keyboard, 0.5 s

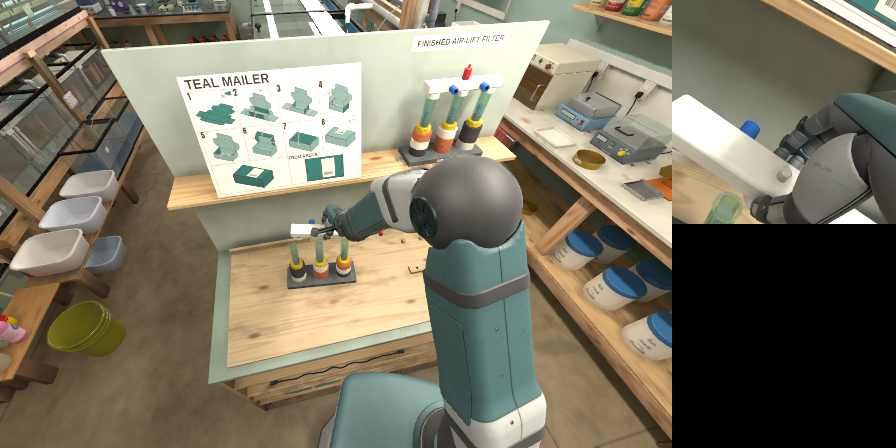R -32 645 527, -28 95 10, -5 -12 99, 34, tips 16 22 125, 21 71 125, 4 71 125. Base. Head 14 49. Camera 1808, 0 76 65, 100 0 0

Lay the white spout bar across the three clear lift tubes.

> a15 f15 s7 q1 x15 thumb -2 1 0
